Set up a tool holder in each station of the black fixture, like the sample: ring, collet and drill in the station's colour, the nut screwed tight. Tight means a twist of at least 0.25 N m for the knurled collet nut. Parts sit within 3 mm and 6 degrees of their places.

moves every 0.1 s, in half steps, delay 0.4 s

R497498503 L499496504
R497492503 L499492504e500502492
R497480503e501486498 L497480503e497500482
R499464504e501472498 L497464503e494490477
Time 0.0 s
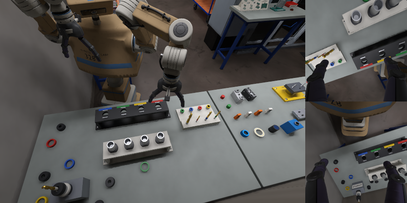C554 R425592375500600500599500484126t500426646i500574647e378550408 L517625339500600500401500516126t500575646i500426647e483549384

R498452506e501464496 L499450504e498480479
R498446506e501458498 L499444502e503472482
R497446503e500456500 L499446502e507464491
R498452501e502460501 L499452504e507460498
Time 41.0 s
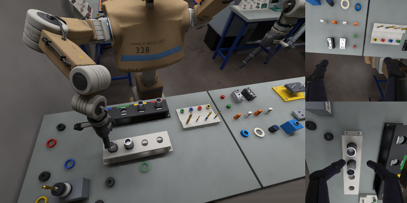C554 R457638300500600501481499598050t500467646i500533647e426554344 L624602382500600500405500469126t500575646i500426647e573532403

hold
hold
R501510504498502499500
R501524504499506498500
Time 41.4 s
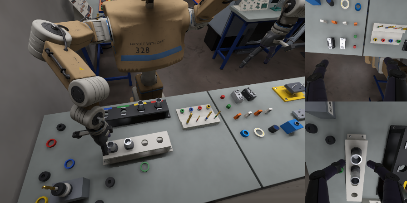C554 R456642298500600500481500598050t500467646i500533647e426556343 L624602383500600500405500469126t500575646i500426647e573532403

R501540502
R501550502500502500500e506544485
R499552502e506548485
R499546502e505540489
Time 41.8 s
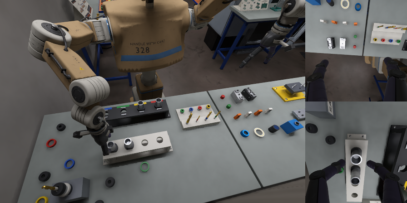C554 R456644299500600500482501598050t500467646i500533647e425558342 L624602382500600500405500469126t500575646i500426647e574532403

R499536504
R499526504
R499512504
hold
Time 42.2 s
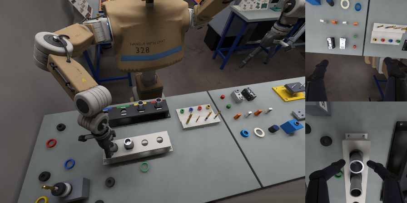C554 R456655298500600500483500599050t500467646i500533647e425566340 L624602382500600500405500469126t500575646i500426647e574532403

hold
Rt500505500i500495500
hold
Ri500495500
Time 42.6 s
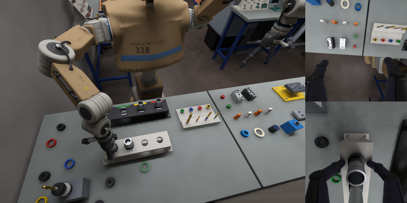C554 R456660298500600500483500599050t500467646i500533647e425568339 L624602382500600500405500469126t500575646i500426647e573532403

Rt500505500i500495500
Rt500505500i500495500
Ri500495500
Rt500499500i500495500
Rt500505499i500492498
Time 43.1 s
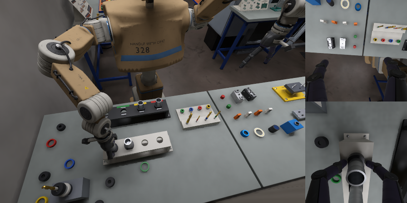C554 R456660299500600500483500599041t500471646i500529647e425568339 L624602382500600500405500469126t500575646i500426647e574532403

Rt500516494i500477491
Rt500527489i500464483
Rt500528487i500461480
Rt500528488
hold
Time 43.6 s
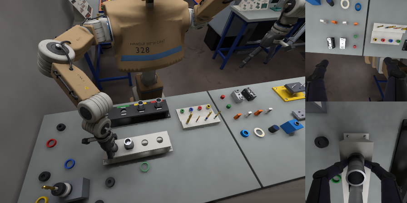C554 R456660299500600500483500599034t500474646i500525647e425568339 L624602382500600500405500469126t500575646i500426647e574532403

R499488504
R499480504
R499472502
R501472502
R501476504
hold
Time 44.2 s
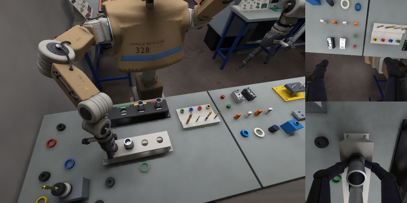C554 R456660299500600500483500599031t500476645i500524646e425568339 L624602382500600500405500469126t500575646i500426647e573532403

hold
hold
R499482502
R499466504
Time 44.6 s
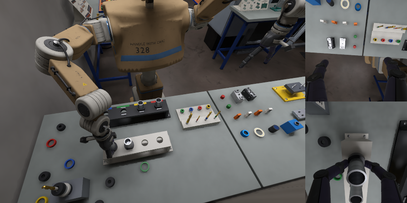C554 R456656298501600500483500599031t500476645i500524646e424566340 L624602382500600500405500469126t500575646i500426647e573531403

R499448504
R500438506
R500432506
R497436512
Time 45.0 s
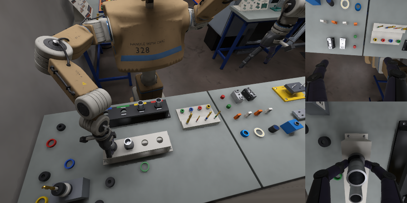C554 R456655298500600500483500599031t500476645i500524646e425565340 L624602382500600500405500469126t500575646i500426647e573532403

R487444532
R478452554e459462522
R470464570e445466526
R466474582e437478526
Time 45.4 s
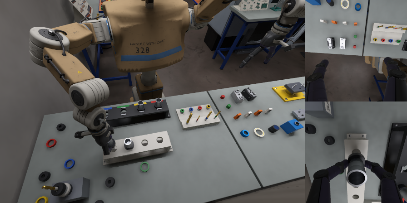C554 R456642299501600499483501599031t500476645i500524646e424557343 L624602382500600500405500469126t500575646i500426647e573531403

R466482584e440482529
R466486584502498501500e445480532
R467490586e448488531
R467492586e448498529
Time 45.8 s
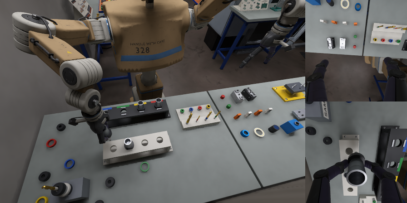C554 R451634310500600499483501599031t500476645i500524646e410551348 L624602382500600500405500469126t500575646i500426647e573531403

R466498584e449506527
R467504580e456510525
R474516570e466516517
R480526555e477520508
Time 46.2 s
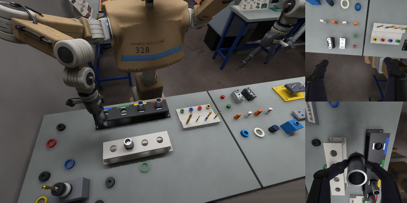C554 R445632325500600499483501598031t500476645i500524646e400548354 L624602382500600500405500469126t500575646i500426647e574531403

R489526530e490518497
R496522513e502512492
R500512506
hold
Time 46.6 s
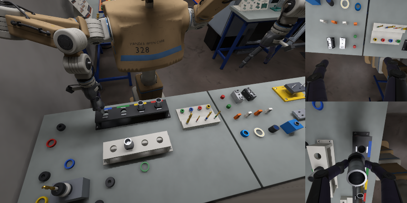C554 R438636343501600499482501598031t500476645i500524646e388552360 L624602383500600500405500469126t500575646i500426647e574532403

hold
hold
hold
hold
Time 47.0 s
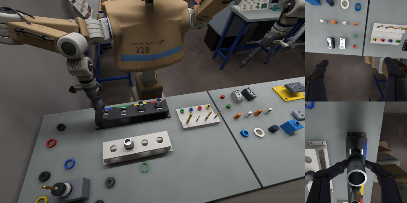C554 R437640345500600500483500598031t500476645i500524646e388553359 L624602382500600500405500469126t500575646i500426647e574532403

R503494503
hold
hold
hold
R501508502501500502500
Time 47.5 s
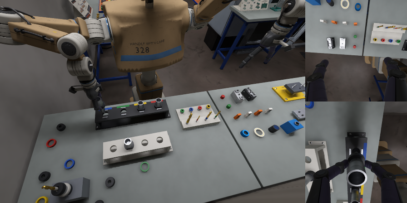C554 R437640346500600500483500598031t500476645i500524646e388553359 L624602382500600500405500469126t500575646i500426647e574532403

R502522501501500504500
R502534501
R501542502
R501546504500500500500
R499546502
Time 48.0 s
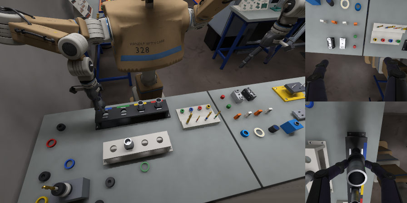C554 R437642346499600501482499598031t500476645i500524646e390554357 L624602383500600500405500469126t500575646i500426647e574532403

R499540502
R501530502
R501514502
R501502504e497514497
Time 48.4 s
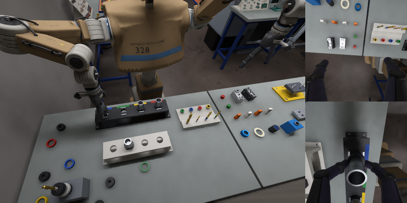C554 R437653345498600501482499598031t500476645i500524646e392560353 L624602382500600500405500469126t500575646i500426647e574532403

hold
R500496506
R500496506
hold
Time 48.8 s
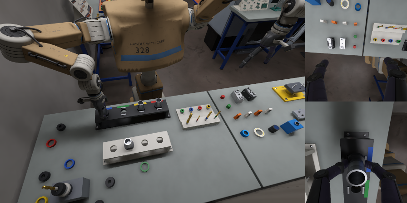C554 R437659345498600501482499598031t500476645i500524646e392564352 L624602382500600500405500469126t500575646i500426647e574532403

R499498504
R499498502
R500500500
hold
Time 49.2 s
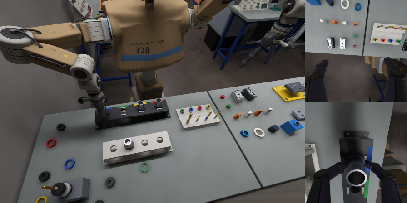C554 R437659346498600501482499598031t500476645i500524646e392565352 L624602382500600500405500469126t500575646i500426647e574532403

hold
R500502500t500520493i500469487
Rt500507498i500489497
Rt500499500i500501500
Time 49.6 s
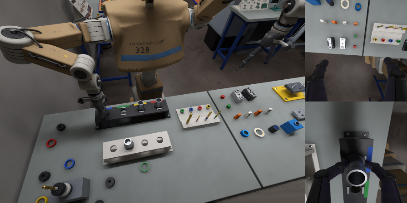C554 R437659346498600501482499598031t500477645i500524646e392565352 L624602383500600500405500469126t500575646i500426647e574532403

Rt500497500i500503501
Rt500496500i500505501
Rt500491500i500510501
Ri500511501
Rt500495500i500512501
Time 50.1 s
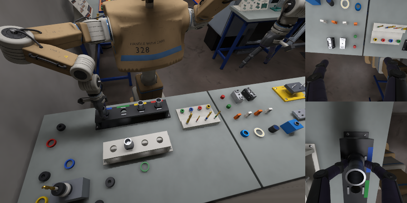C554 R437659345498600501482498598035t500474646i500525645e392565351 L624602382500600500405500469126t500575646i500426647e574532403

Ri500510501
Ri500501500
Ri500497500
hold
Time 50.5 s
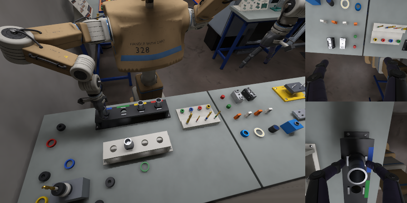C554 R437660345498600501482499598052t500466646i500534646e392565351 L624602382500600500405500469126t500575646i500426647e574532403

hold
hold
hold
R501478502
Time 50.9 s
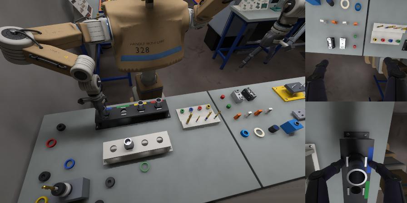C554 R437660345498600501482499598053t500466646i500535647e392565351 L624602382500600500405500469126t500575646i500426647e574532403

R502456501i500498500
R505428495t500504500i500493499
R514412487t500501500i500499500
R533418466
R554438442500498500500
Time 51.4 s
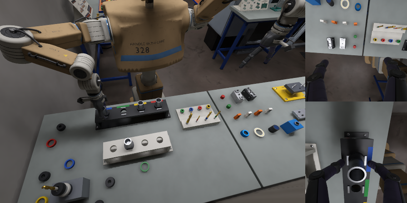C554 R437656345499600500482499598052t500466646i500534647e391563353 L624602382500600500405500469126t500575646i500426647e574532403

R566460427e577468472
R572474421e588476469
R572484421e591486472
R574486421499498498500
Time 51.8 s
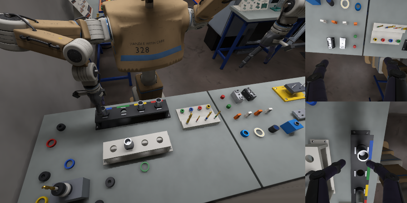C554 R442641340499600500482499598048t500467646i500532646e393556354 L624602383500600500405500469126t500575646i500426647e574532403

R572486423
R570490420
R565504425
R555522439
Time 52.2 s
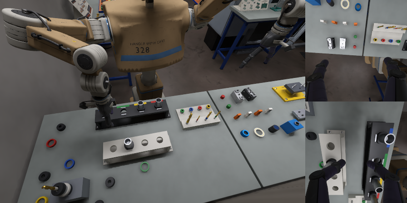C554 R459636320499600501481498598049t500467646i500533647e415550347 L624602382500600500405500469126t500575646i500426647e573532402

R533534464
R510538486
R499524498
R495508503
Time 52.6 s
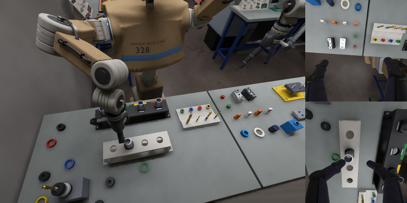C554 R473637304499600502481498598049t500467646i500533647e438554344 L624602382500600500405500469126t500575646i500426647e573532403

hold
hold
hold
hold
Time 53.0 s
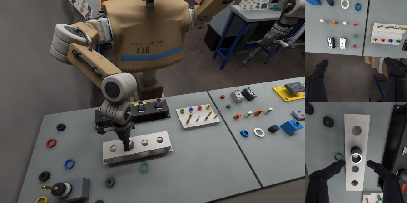C554 R475642302500600501481499598049t500467646i500533647e440558343 L624602383500600500405500469126t500575646i500426647e573532403

R497498503
R495498503
hold
hold
hold
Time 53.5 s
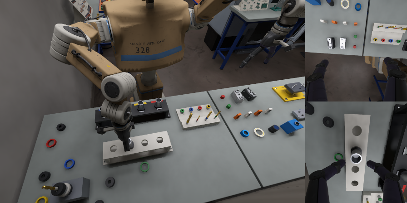C554 R475643302500600500481500598049t500467646i500533647e440558343 L624602382500600500405500469126t500575646i500426647e574532403

R499510504
R499526504499502498500
R499540504
R497548503500502500500
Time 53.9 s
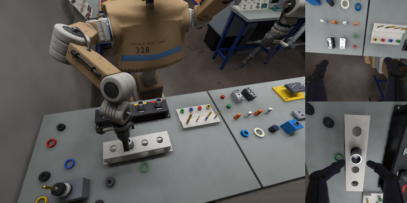C554 R474643302500600500481500598049t500467646i500533647e439558342 L624602382500600500405500469126t500575646i500426647e574532403

R497552503
R499548504
R499536502
R497524503
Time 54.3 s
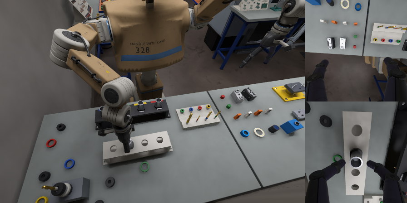C554 R474651302500600500482500598049t500467646i500533647e439563341 L624602382500600500405500469126t500575646i500426647e574532403

R497512503
hold
hold
Rt500504500i500495500
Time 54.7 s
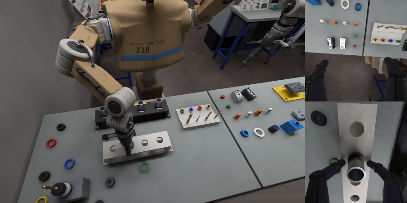C554 R474660302500600500482500598049t500467646i500533647e439568340 L624602382500600500405500469126t500575646i500426647e573532403

hold
Rt500504500i500495500
Rt500504500i500495500
Rt500504500i500495500
Rt500504500i500495500
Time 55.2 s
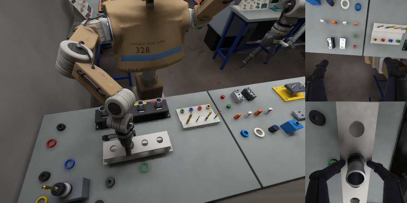C554 R475660302500600500482500598044t500469646i500530647e439569339 L624602382500600500405500469126t500575646i500426647e573532403

Rt500504500i500495500
Rt500505499i500492498
Rt500515495i500476491
Rt500525490i500463482
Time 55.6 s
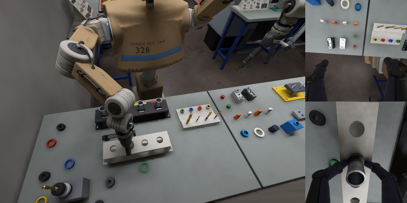C554 R475660302500600500482500598035t500474646i500525647e439569339 L624602382500600500405500469126t500575646i500426647e573532403

Rt500527488i500461480
Rt500528488i500461480
hold
R497488503
R497480503
R499472502
R499472504
R499476504
R499486504
